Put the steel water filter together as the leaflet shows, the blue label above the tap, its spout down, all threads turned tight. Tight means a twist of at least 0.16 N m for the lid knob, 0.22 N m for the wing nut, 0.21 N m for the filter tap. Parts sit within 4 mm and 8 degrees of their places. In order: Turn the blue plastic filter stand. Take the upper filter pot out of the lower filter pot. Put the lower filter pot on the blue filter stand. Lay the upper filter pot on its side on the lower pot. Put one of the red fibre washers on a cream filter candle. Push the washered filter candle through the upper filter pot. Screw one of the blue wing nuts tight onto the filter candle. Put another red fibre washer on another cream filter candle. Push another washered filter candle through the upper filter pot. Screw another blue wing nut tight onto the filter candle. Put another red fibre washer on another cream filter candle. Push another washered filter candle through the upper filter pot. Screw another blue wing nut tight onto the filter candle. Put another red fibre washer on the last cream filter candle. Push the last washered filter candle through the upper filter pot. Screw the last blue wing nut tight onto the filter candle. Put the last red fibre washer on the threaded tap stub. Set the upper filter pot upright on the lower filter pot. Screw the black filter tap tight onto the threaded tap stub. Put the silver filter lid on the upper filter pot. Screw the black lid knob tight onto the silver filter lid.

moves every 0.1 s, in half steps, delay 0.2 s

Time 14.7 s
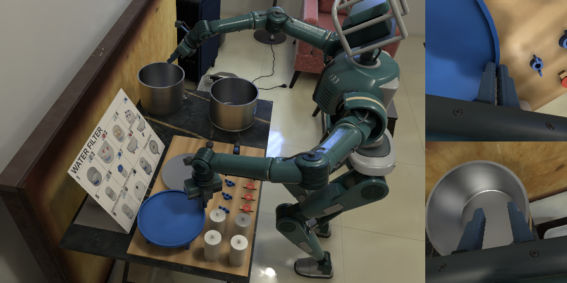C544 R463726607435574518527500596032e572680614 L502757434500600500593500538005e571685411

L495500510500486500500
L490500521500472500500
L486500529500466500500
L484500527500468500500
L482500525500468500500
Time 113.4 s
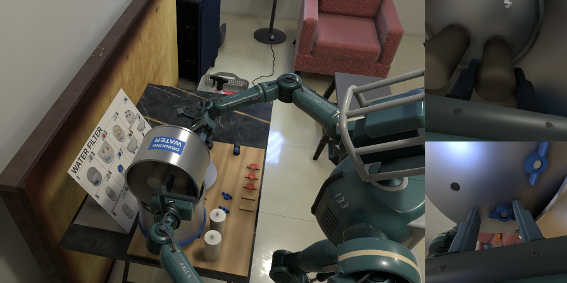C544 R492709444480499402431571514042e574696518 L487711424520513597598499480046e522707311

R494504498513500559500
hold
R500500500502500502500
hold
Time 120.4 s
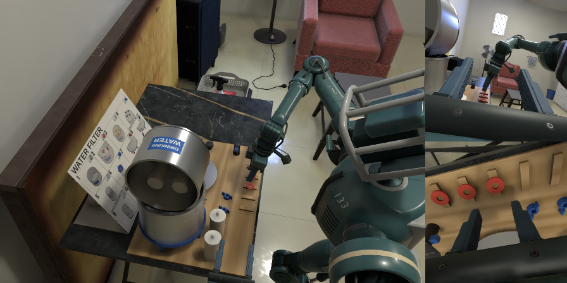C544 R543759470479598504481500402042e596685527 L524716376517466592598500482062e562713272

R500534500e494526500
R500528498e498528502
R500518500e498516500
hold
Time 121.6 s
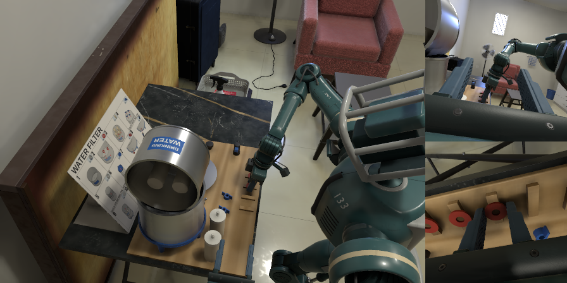C544 R544772469480598504481500402029e593691527 L524716376517466592598500482062e562713272

R489418481
R479410458
R467426437e428450466
R460436425
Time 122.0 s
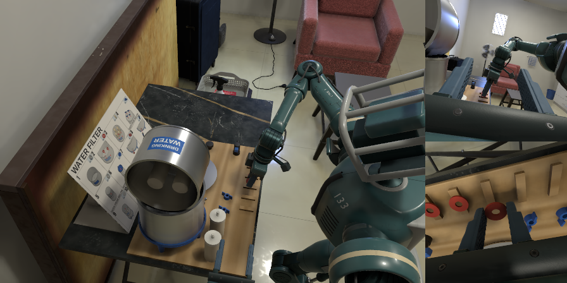C544 R543761466479598503481499402029e593688527 L524716376517466592598500482062e562713272

R458438422
R458438420
R458442420
R458452420e437462437
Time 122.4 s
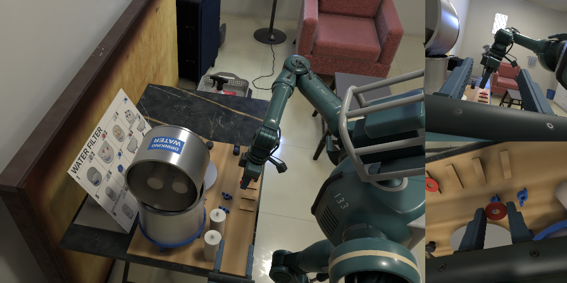C544 R535747450480598504481500402029e577678517 L524716376517466592598500482062e562713272

R458464420e439468431
R458478418e442478427
R460492419
R460500419
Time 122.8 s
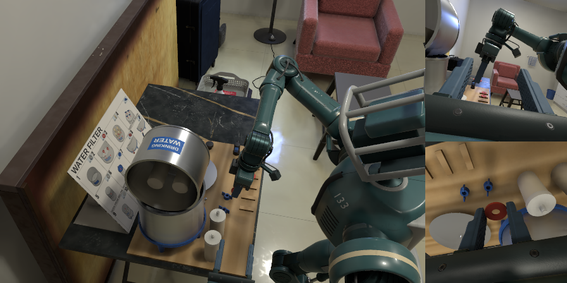C544 R526738433480598504481500402029e562670503 L524716376517466592598500482062e562713272

R460504421
R460506421
R462506421
R462506421
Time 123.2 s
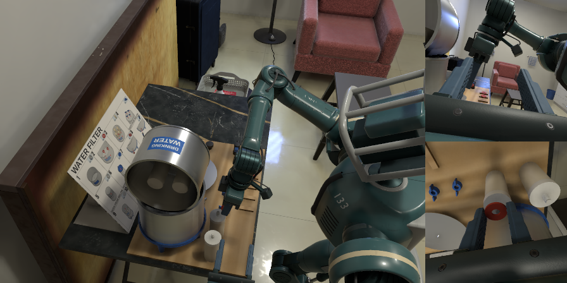C544 R518738416480598504481500402029e551670486 L524716376517466592598500482062e562713272

R464506427
R478504454
R491500483
hold
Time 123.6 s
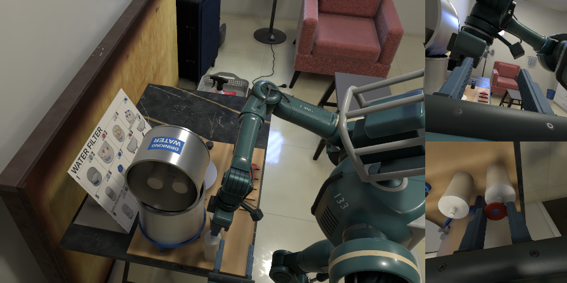C544 R510739400480598504481500402029e544672470 L524716376517466592598500482062e562713272

R500500502
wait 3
R500500502
hold
hold
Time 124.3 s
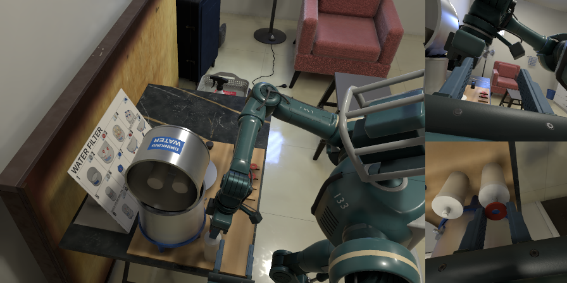C544 R510739399480598504481500402029e544672468 L524716376517466592598500482062e562713272

hold
R498514502
R496528502
R496530502
R498522500
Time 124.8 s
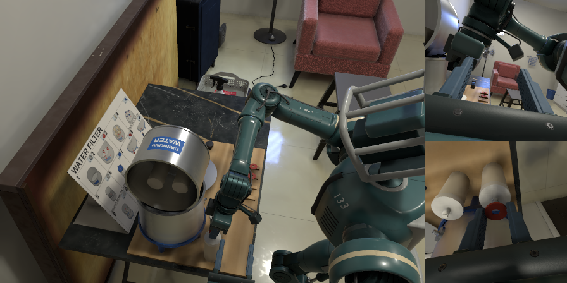C544 R510741399480598504481500402029e543673468 L524716376517466592598500482062e562713272

R500518500e498502498
R500518500
R500512500
R500504500500500500533
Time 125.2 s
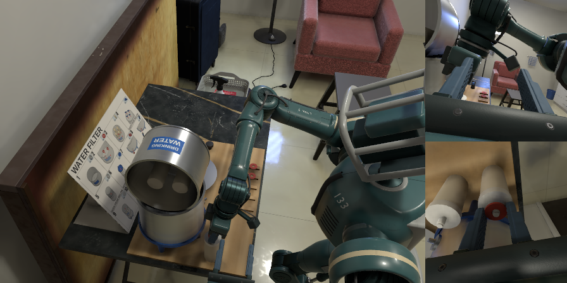C544 R509746400480598504481500402029e543675468 L524716376517466592598500482062e562713272

hold
hold
hold
hold
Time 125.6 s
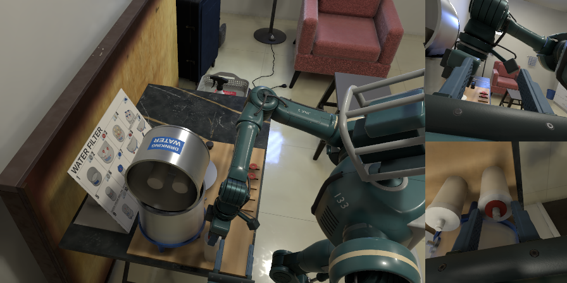C544 R509747400480598504481500402046e542676467 L524716376517466592598500482062e562713272

hold
hold
hold
R500522500
R500542500500500500460
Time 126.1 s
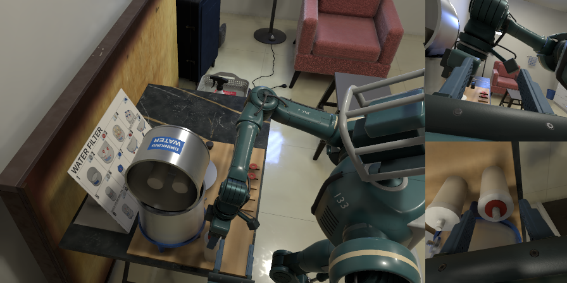C544 R509747400480598504481500402062e542675467 L524716376517466592598500482062e562713272

R500534500500500500460
R500512500500500500460
R500500500500500500490
R500500500500500500490
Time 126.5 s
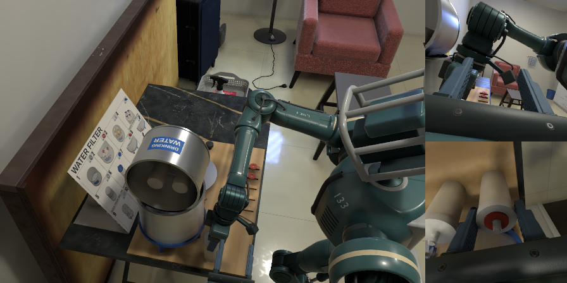C544 R509752400480598504481500402049e542678467 L524716376517466592598500482062e562713272

R500500500500500500490
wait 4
R502470500496500500500
R504440500492500501500
R510418501480500504500
R520416500465500507500
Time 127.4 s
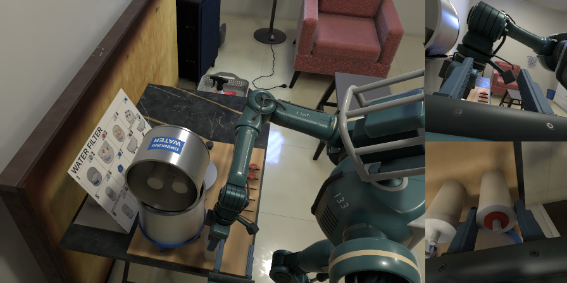C544 R510750400480598503481499402049e542678468 L523716376517466592598500482062e562713272

R524418500457500509500
R524426498455500508500
R524436498453500508500
R526444500453500510500e544518580
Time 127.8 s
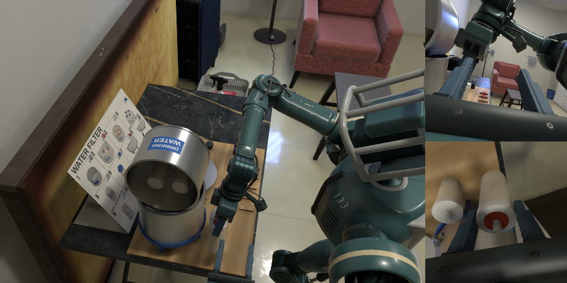C544 R513733400475595481481476405049e548673482 L524716376517466592598500482062e562713272

R526452500455500510500e544524574
R524458500455500508500e545532568
R524464502455500508500
R524466502453500510500
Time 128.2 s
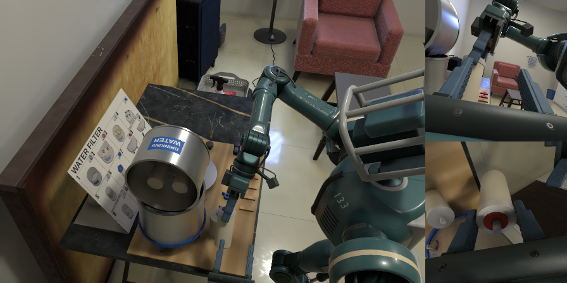C544 R518721399469582451484445418049e556677499 L524716376517466592598500482062e562713272

R526466502453498510500
R526466502453498508500
R526466504455500508500
R526470504457500509500
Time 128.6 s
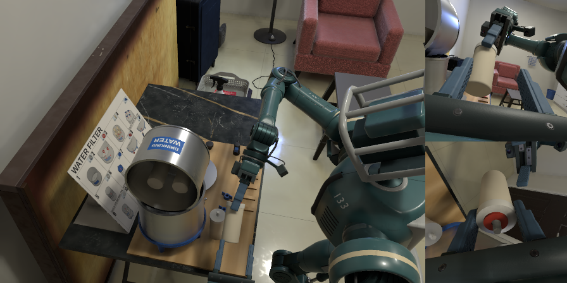C544 R524713400465558427488420442049e566687511 L524716376517466592598500482062e562713272

R516480503473500506500
hold
hold
hold
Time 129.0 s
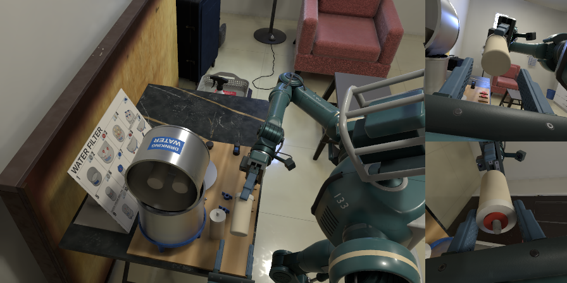C544 R528707401462534414493406466049e575696518 L524716376517466592598500482062e562713272

hold
R502500500498500502500
L503496510
L508490529502502500500
L511484541e479508512
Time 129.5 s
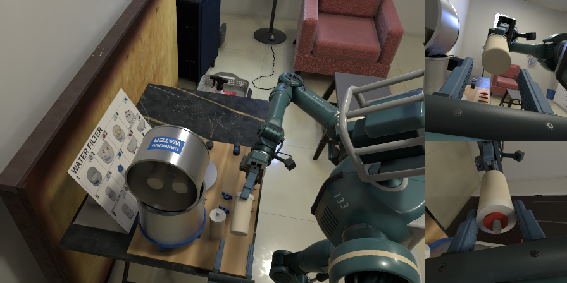C544 R528707401462533414493406467049e575696519 L524716376517466592598500482062e562713272

L511482543e479506512
L509482543e483514513
L509484541e483518515
L508488531
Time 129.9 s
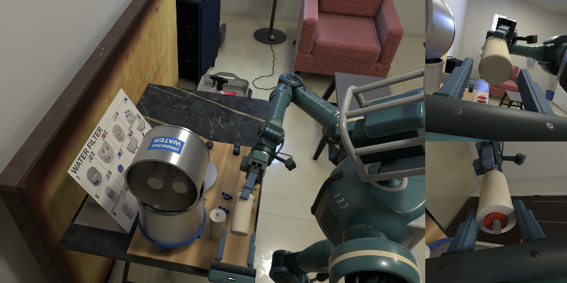C544 R528707401462533414493406467049e575696519 L525713383518465592598500481062e559715274

L503494516
hold
hold
L500502498500500500460
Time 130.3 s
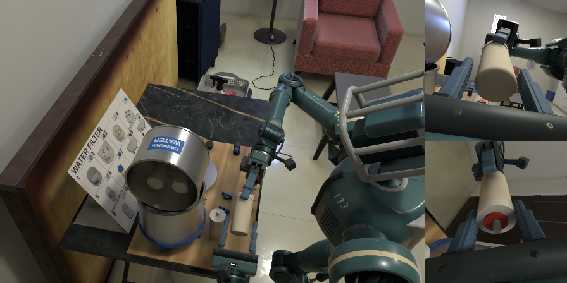C544 R528707401462533414493406467049e575696519 L526711390518465592598500481062e556718276

L502502498500500500460
L500500500500500500460
L500498500500500500460
L500500500500500500490
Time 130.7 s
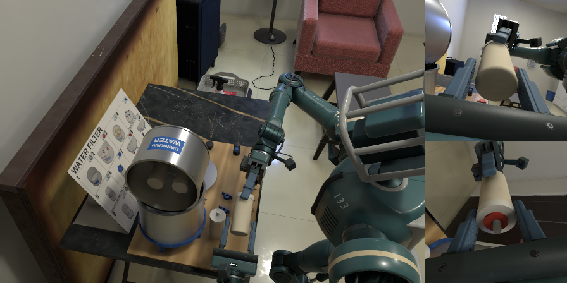C544 R528707401462533414493406467049e575696519 L526711389518465592598500481051e556718276

R500500500 L500500500500500500490
L500500500500500500490
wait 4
R500500500500500498513
hold
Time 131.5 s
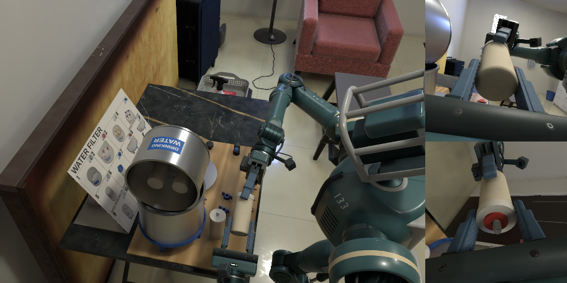C544 R528707401462533413493406467049e575696519 L526711390518465592598500481046e556718276

hold
hold
hold
hold
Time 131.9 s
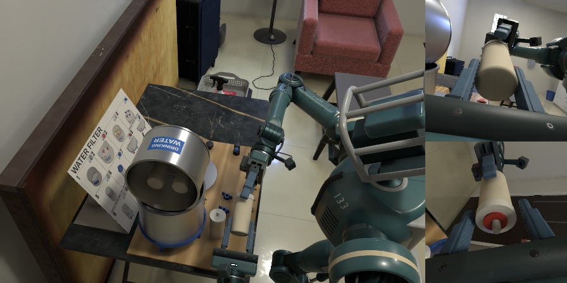C544 R528707401462533413493406467062e575696519 L526711390518465592598500481046e556718276

R504492524 L496508478
R508488551504500500497 L490514455
R507512569518500495500 L478510448498500498500
R500544574533498489500 L465498455498502496500
R492572576545496484496e523486510 L452480470496504494500
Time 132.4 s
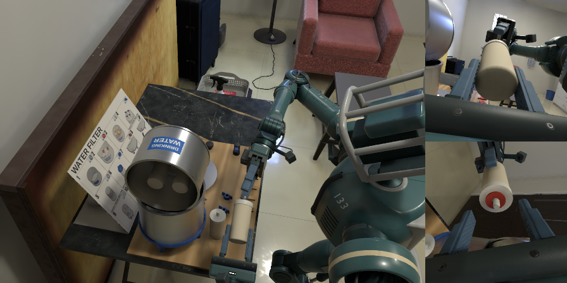C544 R529706408462535414493407465059e580695522 L525713383518466592598500481046e558716274

R490588575552496482492e504484500 L443462485495504492500
R490594577556496480500e490484495 L440454495495504492500
R490594577556494480496 L440452499495504492500
R488592577556494480500 L440452501495502490500
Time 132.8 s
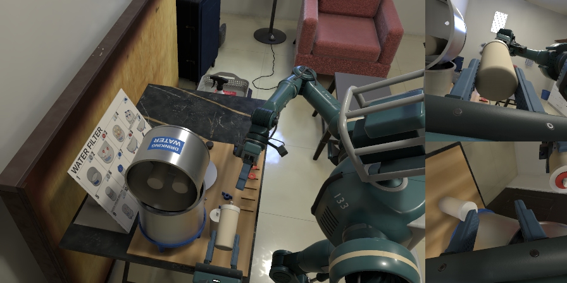C544 R528722424470565430484425436051e586692524 L515708378519468593597494478046e557713274

R490590579556494478495 L438452499495502490500
R490588581556494478500 L438452499495504490500
R490588581556494478496 L440452499495504490500
R490586579554494478500e448494468 L442454499495504492500
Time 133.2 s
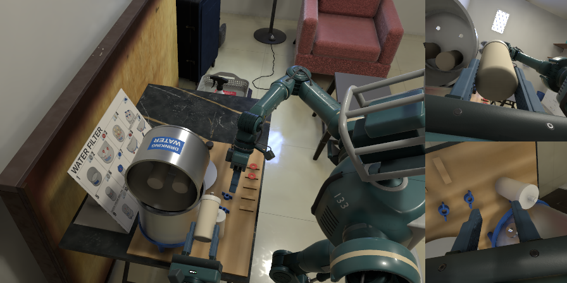C544 R525741441484591462480459411042e581691522 L502698377519471594596486476046e551712278

R492578574552494480500 L444456500495504492500
R494546548533496489500 L464472501
R499518518512500495500
hold
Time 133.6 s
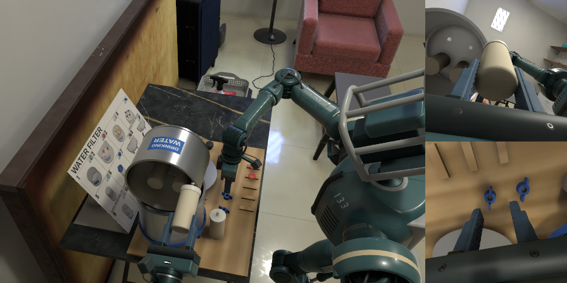C544 R523758457500600498481497402038e571690516 L489689377520474594594479474046e542710284

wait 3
R500498498
hold
R500500498
hold
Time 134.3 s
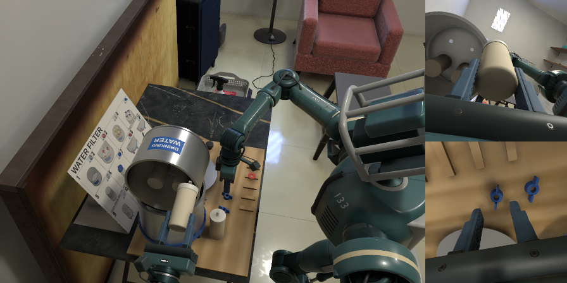C544 R523759457500600500481500402038e570691515 L489689377520474594594479474046e541710285

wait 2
R502526500 L465506507496500494500
R502552500 L432514517493500489500e458496543
R500556500502500500500 L416520523491502487500e449494558
R500540500 L418518522489502487500e449490564
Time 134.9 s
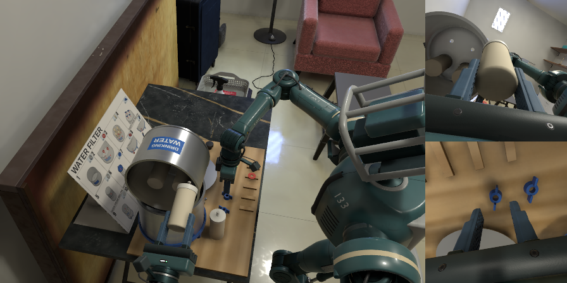C544 R523761457500600500481500402038e570691515 L487689377519474595594477474046e540710286

R502530500 L420516522489500487500
R500526500498500500462 L426514528489500487500
R500516500 L446508544487500491500
L469500560484500497500
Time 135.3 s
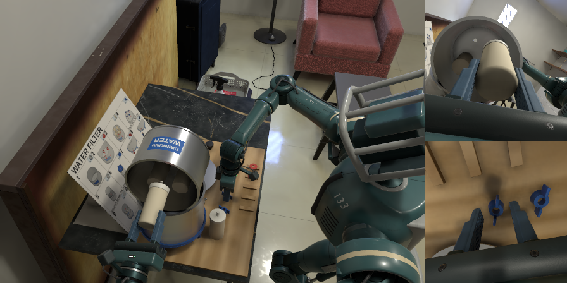C544 R524770457500600501481501402038e568696514 L469693381519480596591466475046e528708300

L495494566482500501500
R500500500 L509492565484498501500
L513492561488498503500
R500500500 L515494561492500503500
